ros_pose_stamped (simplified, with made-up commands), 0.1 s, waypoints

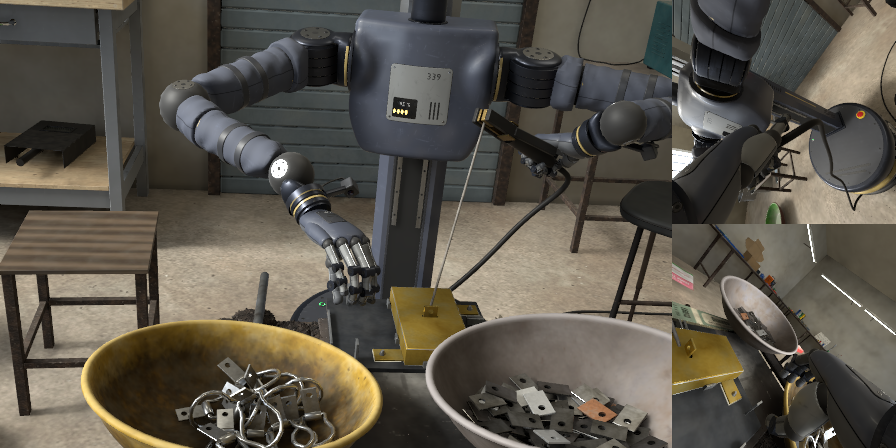R 661 -56 725, 41 22 -88, 60 66 45, 55, tips 15 12 124, 21 82 125, 4 82 125, -12 82 121, -28 85 109. L 279 237 784, 0 -42 -91, 92 35 -16, 0, tips 62 -97 80, 22 -42 62, 5 -44 81, -11 -35 71, -29 -46 76. Base. Camera 1660 26 1296, -90 -10 -42, -14 99 6
right_pose: {position: {x: 0.6612, y: -0.0564, z: 0.7250}, orientation: {x: 0.365, y: 0.899, z: 0.186, w: 0.152}}
right_gripper: {position: 0.0552}
right_thumb: {thumb_x: 0.0151, thumb_y: 0.0116, thumb_z: 0.1243}
right_index: {index_x: 0.0212, index_y: 0.0817, index_z: 0.1253}
right_middle: {middle_x: 0.0043, middle_y: 0.0818, middle_z: 0.1253}
right_ring: {ring_x: -0.0123, ring_y: 0.0820, ring_z: 0.1215}
right_little: {little_x: -0.0278, little_y: 0.0845, little_z: 0.1093}
left_pose: {position: {x: 0.2789, y: 0.2370, z: 0.7843}, orientation: {x: 0.543, y: 0.813, z: -0.177, w: 0.119}}
left_gripper: {position: 0.0000}
left_thumb: {thumb_x: 0.0622, thumb_y: -0.0970, thumb_z: 0.0797}
left_index: {index_x: 0.0224, index_y: -0.0417, index_z: 0.0622}
left_middle: {middle_x: 0.0052, middle_y: -0.0440, middle_z: 0.0807}
left_ring: {ring_x: -0.0110, ring_y: -0.0352, ring_z: 0.0712}
left_little: {little_x: -0.0288, little_y: -0.0463, little_z: 0.0763}
base: {forward: 0.0000, left: 0.0000, turn_left: 0.000}

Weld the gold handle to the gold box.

right_pose: {position: {x: 0.6611, y: -0.0565, z: 0.7251}, orientation: {x: 0.367, y: 0.900, z: 0.185, w: 0.147}}
right_gripper: {position: 0.0555}
right_thumb: {thumb_x: 0.0148, thumb_y: 0.0116, thumb_z: 0.1242}
right_index: {index_x: 0.0213, index_y: 0.0818, index_z: 0.1253}
right_middle: {middle_x: 0.0043, middle_y: 0.0813, middle_z: 0.1252}
right_ring: {ring_x: -0.0122, ring_y: 0.0822, ring_z: 0.1215}
right_little: {little_x: -0.0279, little_y: 0.0846, little_z: 0.1093}
left_pose: {position: {x: 0.2923, y: 0.2359, z: 0.7747}, orientation: {x: 0.545, y: 0.811, z: -0.178, w: 0.116}}
left_gripper: {position: 0.0009}
left_thumb: {thumb_x: 0.0648, thumb_y: -0.0953, thumb_z: 0.0801}
left_index: {index_x: 0.0224, index_y: -0.0429, index_z: 0.0600}
left_middle: {middle_x: 0.0051, middle_y: -0.0449, middle_z: 0.0765}
left_ring: {ring_x: -0.0111, ring_y: -0.0355, ring_z: 0.0675}
left_little: {little_x: -0.0288, little_y: -0.0459, little_z: 0.0747}
base: {forward: -0.0001, left: 0.0000, turn_left: 0.000}
